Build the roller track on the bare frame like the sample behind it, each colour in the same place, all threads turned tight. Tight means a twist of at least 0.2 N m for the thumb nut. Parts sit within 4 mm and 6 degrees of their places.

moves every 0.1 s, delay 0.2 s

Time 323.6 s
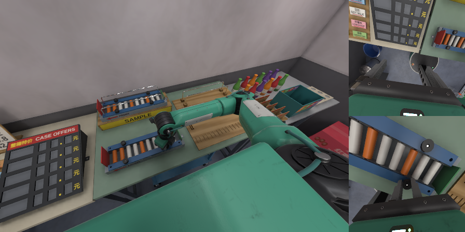C550 R486649320498600502572500569023e576597347 L374580261501600499593499537110e349533172 E478550

R507500496498558500500e502517491
R506500496498557500500e502516491
R505500496498557501500
R505500496498558501500
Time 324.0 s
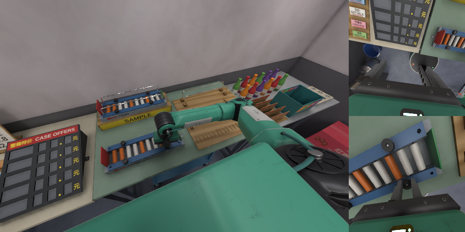C550 R486649321499600503600501493023e576605343 L374580261501600499593499537110e349534172 E478550

R504500496498558501500
R503500496499554502500
R503500496499534502500
R502500497499509501510
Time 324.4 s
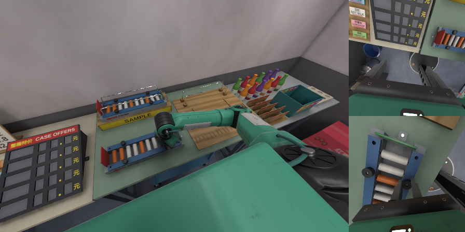C550 R487649320500600502563502422023e576614338 L374580261501600499593500537110e348534172 E478550

R502500497499479501509
R502500498500456500500e503482512
R501499500500445500500
R501499499500442499500
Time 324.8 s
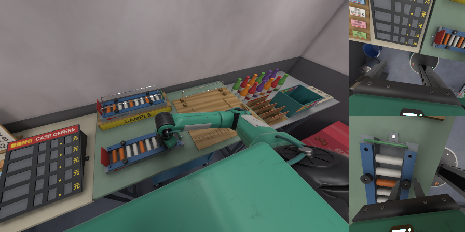C550 R487649320500600502577502437033e576611340 L373580262501600499593500537110e348534173 E478550

R501499498500442500500
R502499498500442500500
R502499499500442499500
R502499500500442499500e498478511
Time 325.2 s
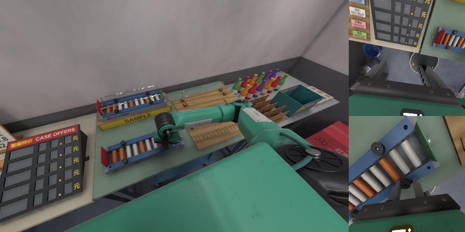C550 R487649320499600502599501515032e576603344 L373580262501600499593500537110e348534173 E478550

R501499500500443500500
R501499500500443500500
R501499499500443499500
R501499499500443499500
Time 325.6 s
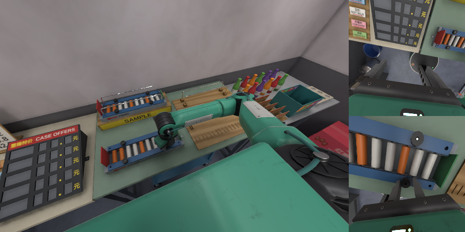C550 R487650320499600501555499584032e575595348 L373580262501600499593500537110e348534173 E478550

R501499499500442500500
R501499500500442500500e497481507
R501499500500443500500
R501499500500443499500
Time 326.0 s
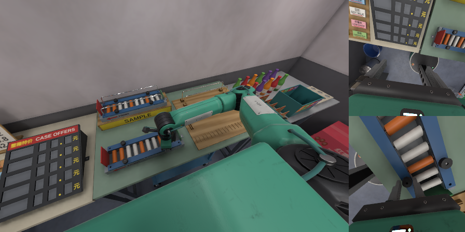C550 R487649320499600501475499597032e574588351 L373580262501600499593500537110e348534173 E478550

R502500499500442499500
R501499499500442500500
R501499500500443500500e495482505
R502499499500443500500
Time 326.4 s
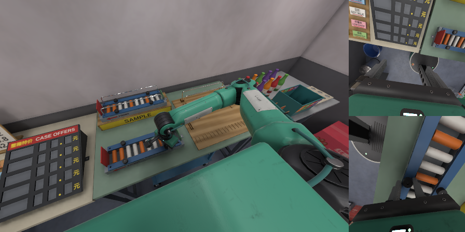C550 R487649320499600501411499546032e572582353 L373580262501600499593500537110e348534173 E478550

R502499499500443499500
R502499498500442499500
R502499499500442499500
R502499499500443500500e494483503
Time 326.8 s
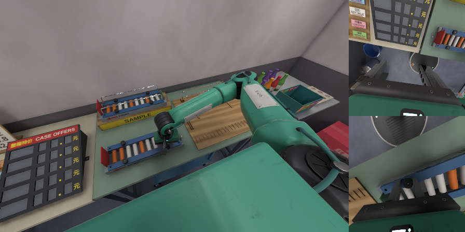C550 R487649320499600501406500465032e570575355 L373580262501600499593500537110e348534173 E478550

R501499500500443500500
R501499500501446500500
R501500500501466500500
R501499499500487500500
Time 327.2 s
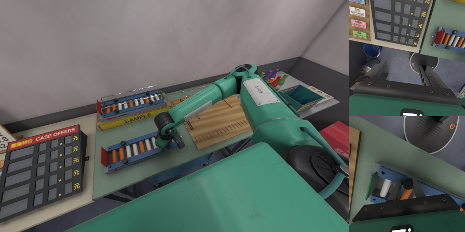C550 R487649320499600501461501408032e568568357 L373581262501600499593500537110e348534173 E478550

hold
hold
R501500500500524500483
R501500500500547500500
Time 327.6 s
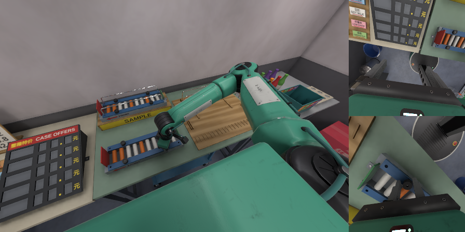C550 R487649320499600501472501404032e568567357 L373581262501600499593500537110e348534173 E478550

R502500501500557500500e506513498
R502500502500558501500
R502500502500558501500
R503500502500558500500
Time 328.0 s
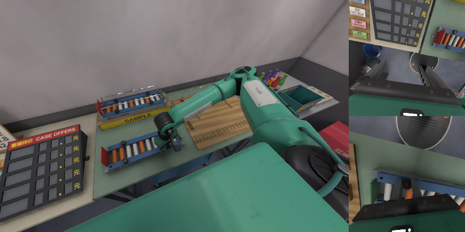C550 R486649320499600501415500447024e570573356 L373581262501600499593499537110e348534173 E478550

R504500502500559500500
R504500502500559500500
R505500502500559500500e505513496
R506500502500558500500
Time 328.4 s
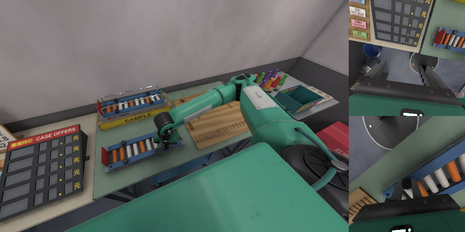C550 R486649320499600501404499528023e572580354 L374581262501600499593499537110e349534173 E478550

R506500502501558500500
R507500502501559500500
R507500501500559500500
R507500501500559500500
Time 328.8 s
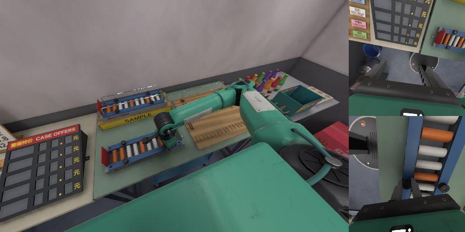C550 R486649320498600501456498590023e574586352 L374581262501600499593499537110e349533173 E478550

R508500500500558499500e503514494
R508500499500558499500e503514494
R508500499499558499500e503516493
R508500498499558500500e503518492
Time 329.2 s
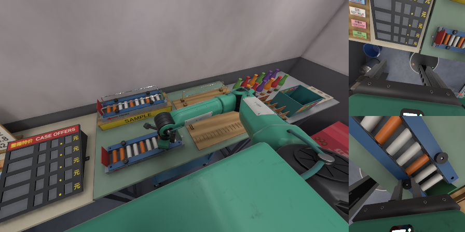C550 R486650320498600502537499593023e576593349 L374581261501600499593499537110e349534172 E478550

R507500498499558500500e503518491
R507500497499558500500e503518491
R506500497498558500500
R506500497498558500500
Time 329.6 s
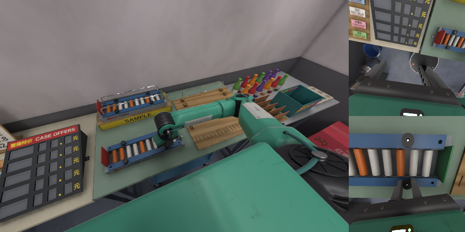C550 R486649320499600503597500525023e576600346 L374581261501600499593500537110e349533172 E478550

R505500496498558501500
R505500496499558501500
R504500496499558501500
R503500497499554501500e501518488
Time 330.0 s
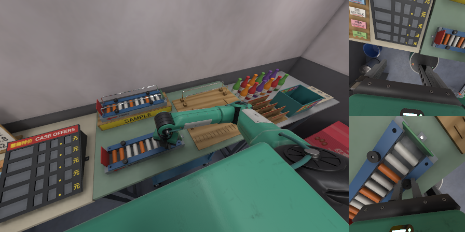C550 R486649320500600502589501453023e576609341 L374580261501600499593500537110e348534172 E478550

R503500497499534501500
R503500497500510501510
R503500498500480501509
R502500498500456500500
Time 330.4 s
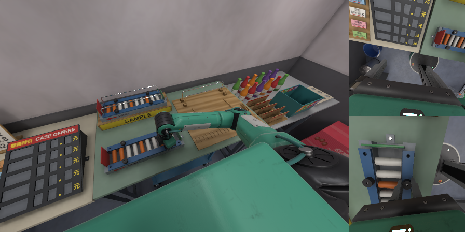C550 R486650320500600502556502417025e576614338 L373581261501600499593500537110e348534172 E478550

R501499499500445500500
R501499499500443499500
R501499499500442499500
R502499499500442500500
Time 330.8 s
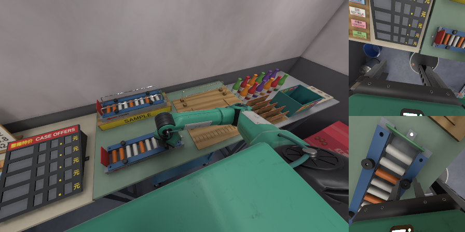C550 R487650320500600502596501473032e576607342 L373581262501600499593500537110e348534173 E478550

R502499499500442500500e500478511
R502499500500443499500
R501499500500443499500
R501499500500443500500
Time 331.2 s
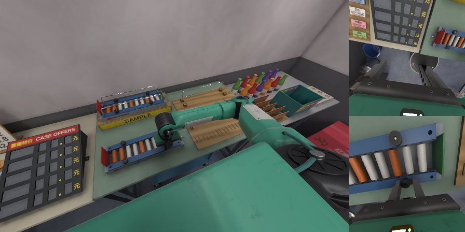C550 R487650320500600502584499554032e575599347 L373581262501600499593500537110e348534173 E478550

R501499500500443500500
R501499499500442500500
R501499499500442500500e496480508
R501499499500443499500
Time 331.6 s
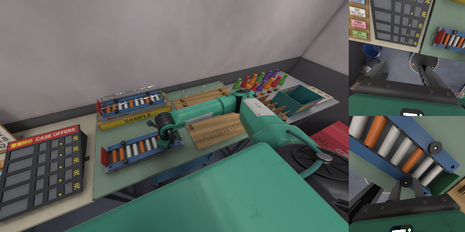C550 R487650320499600501516499599032e575592350 L373581262501600499593500537110e348534173 E478550

R501499500501443499500
R501499499500443500500
R502500499500443500500
R502500500500443500500
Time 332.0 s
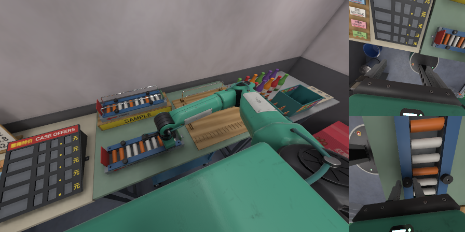C550 R487650320499600502438498578032e573584353 L373580262501600499593500537110e348534173 E478550

R501499500500442499500e494483505
R501499499500442499500
R501499498500442499500
R502499499500442499500e494484504
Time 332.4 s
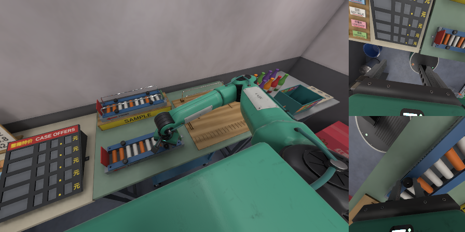C550 R487650320499600501400499507032e571578355 L373581262501600499593500537110e348534173 E478550

R502499499500443500500
R502500500500443500500
R502499500500443499500e492483503
R501499500501446499500
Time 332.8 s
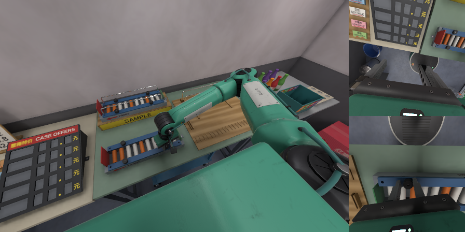C550 R487650320499600501428500431032e570571356 L373580262501600499593500537110e348534173 E478550

R500500500501465500500
R501500499500490500483
R501499499500520500500
R501499500500541500500
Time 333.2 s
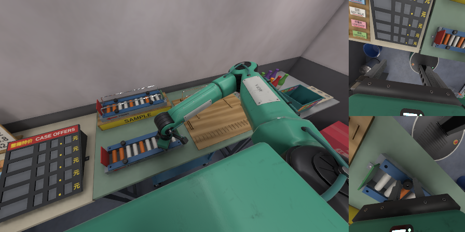C550 R487650320499600501471501404025e568567357 L373580262501600499593500537110e348534173 E478550

R501499501500551501500
R502499502500554501500e506512497
R502499502500555501500
R503499503500555501500
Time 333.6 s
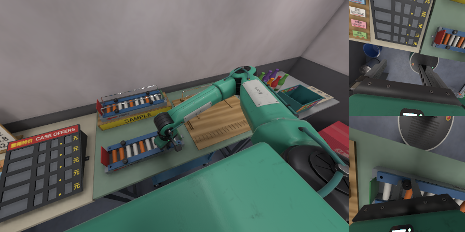C550 R486650319499600501419500442023e569572356 L373580262501600499593499537110e348534173 E478550

R503499503500555501500
R504499503501555501500
R505499503501554501500
R505499503500554501500e506511496
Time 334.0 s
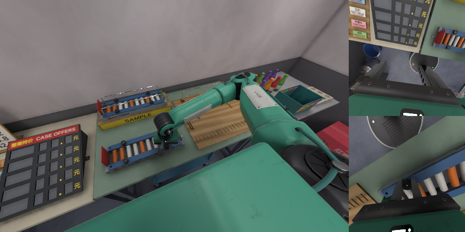C550 R486650319499600501401499516023e571579355 L374581262501600499593499537110e349533173 E478550

R506499503500555500500
R507499503500555500500
R507499502501555500500
R508499502501555500500
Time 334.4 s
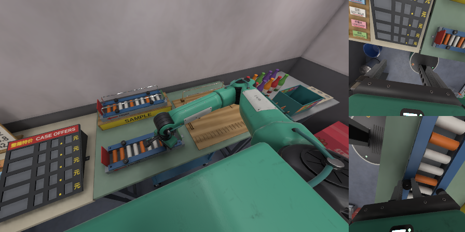C550 R486650320499600501440499580023e573584353 L374581262501600499593499537110e349533173 E478550

R508500501500555500500
R508500500500555499500
R508500500500554499500e503514494
R508500499500554499500e503514494
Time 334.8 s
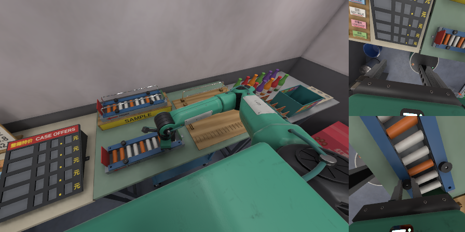C550 R486650320498600501513499599023e575592350 L374580261501600499593499537110e349533173 E478550

R508500498499555499490e503515493
R508500498499551499500e503515493
R508500497499533499500
hold
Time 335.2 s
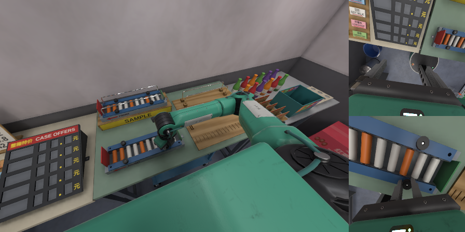C550 R486650320498600502577500563023e576598347 L374581261501600499593499537110e349534172 E478550

R507500497499503499500
hold
hold
hold
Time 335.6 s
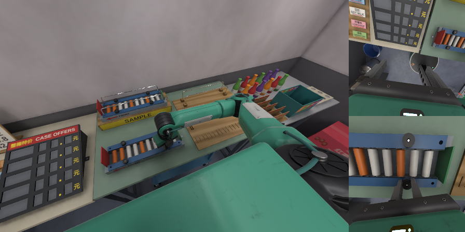C550 R486650320498600502584500554023e576599347 L374581261501600499593499537110e349534172 E478550

R507500496499522499500
R507500496499544500500
R506500496499554500500
R506500496499551501500
R505500496499534501500
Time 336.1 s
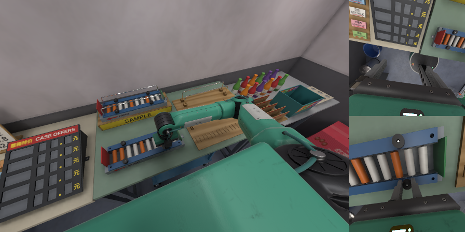C550 R486650320499600503598500518023e576603344 L374581261501600499593499537110e349534172 E478550

hold
hold
hold
R504500496499522501500e503506496
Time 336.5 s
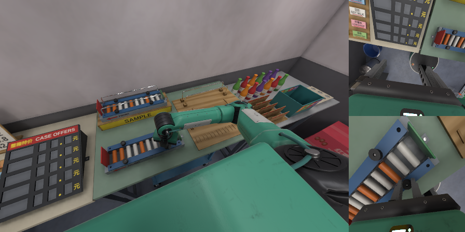C550 R486650321500600503598501479023e576607342 L374581261501600499593500537110e348534172 E478550

R504500496499544501500e503513492
R504500496499555502500
R503500496499552502500
R502500497499534502500
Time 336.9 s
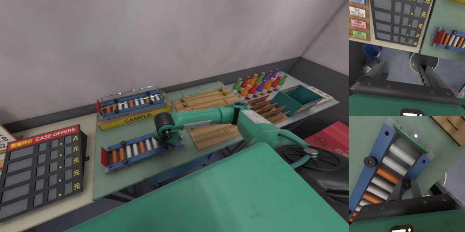C550 R487650320501600502582501443023e576611340 L374581261501600499593500537110e348534172 E478550

R502500497
hold
hold
R502500497500479501510
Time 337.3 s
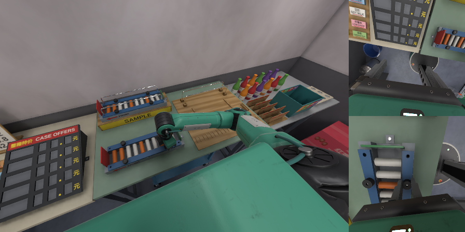C550 R486650320500600502554501416023e576614338 L373581261501600499593500537110e348534172 E478550

R502500497500457501509
R502500498500447500500
R502500500500446500500
R502500500500446500500e500479512
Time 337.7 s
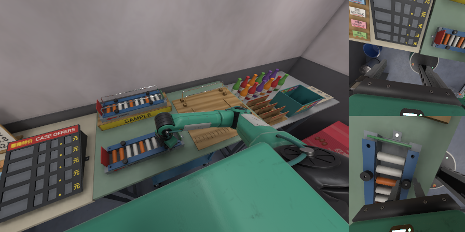C550 R487650320500600502582501443033e576610341 L373581262501600499593500537110e348534173 E478550

R502500500500446500500
R502500501500446499500
R502500501500446499500
R501500500500446500500
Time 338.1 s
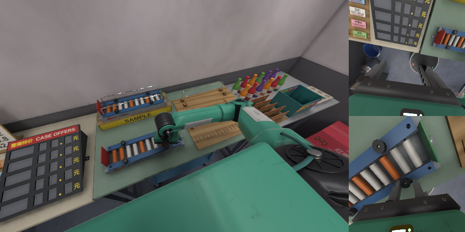C550 R487650320500600502596500528032e576601346 L373580262501600499593500537110e348534173 E478550

R502500498500446500500
R502500498500446499500e498481509
R502500498500446499500
R502500499500446499500
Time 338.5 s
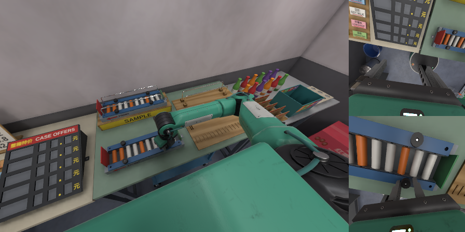C550 R487650320499600501557499582032e575594349 L373580262501600499593500537110e348534173 E478550

R502500499500446500500
R502500500500446500500
R502500499501449500500
R500500500500468500500
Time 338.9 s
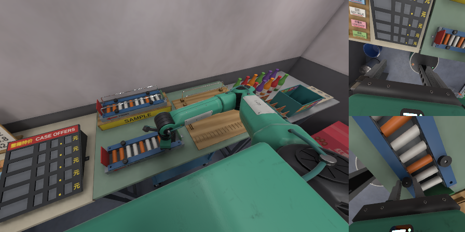C550 R487650320499600501472499596032e574588351 L373580262501600499593500537110e348534173 E478550

R500499499500491500482
R501499498500519500500e500501500
R501498498500541500500
R500499497499552501500
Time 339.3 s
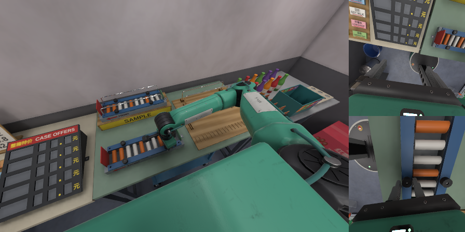C550 R487650320499600502451498587030e574586352 L373580261501600499593500537110e348534172 E478550

R499499497499555501500
R499500499500555501500
R499500500501555502500
R499500501501556502500
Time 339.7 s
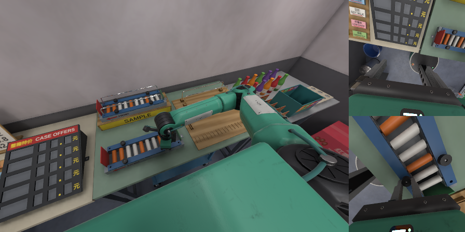C550 R487650320500600501521499598023e574592350 L373580262501600499593500537110e348534173 E478550

R500500502500556501500e503516493
R500500503500556501500
R501500504501556501500
R502500504501556501500
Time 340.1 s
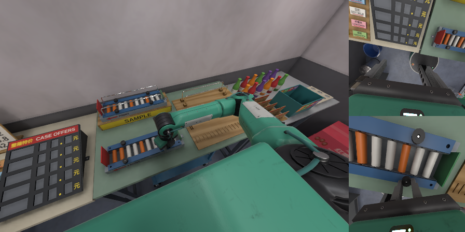C550 R487650319500600501584500555023e575599347 L373580262501600499593499537110e348534173 E478550

R503500505501552501500
R504500505501534501500
R505500505501515500500
hold
